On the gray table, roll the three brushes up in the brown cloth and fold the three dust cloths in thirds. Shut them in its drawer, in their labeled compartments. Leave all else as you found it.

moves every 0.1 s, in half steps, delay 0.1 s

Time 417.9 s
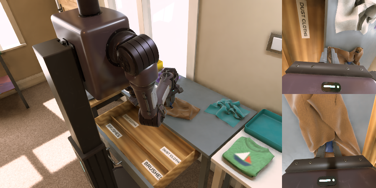C537 R527702485501600500420501440025e497641399 L489701486530593522574462556019e401622521

hold
hold
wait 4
L494482498496500499500
L490466497493502500500
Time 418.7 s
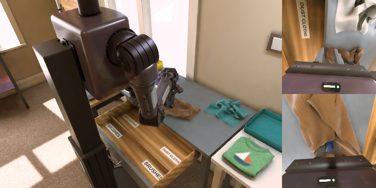C537 R527702485501600500420501440025e497641399 L489701486530593522574463556032e401622521

L486462495490502500500
L490462497488502499500
L499464504488504496500
L510468513485506496500
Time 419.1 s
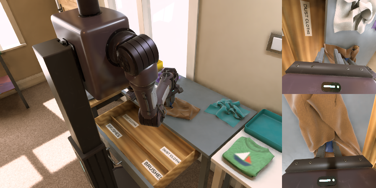C537 R527702485501600500420501440025e497641399 L487692486532594512575467557032e389621515

L514470518484506495500
L514472521481506495500
L526482525478506496500
L539492528472506497500
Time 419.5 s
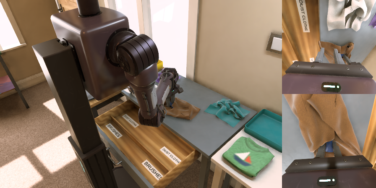C537 R527702485501600500420501440025e497641399 L491686491536593497576472558032e389627505

L547496528470506497500
L547498528468506499500e564512531
L547508524473506499500e561502539
L549520518477504500500e561502529
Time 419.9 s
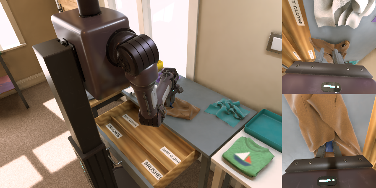C537 R527702485501600500420501440025e497641399 L501687498537589474579485560032e402630511

L550524513478502499500e561498529
L546522512480502500500e556496525
L528514509487502500500e537498514
L509504502496500499500
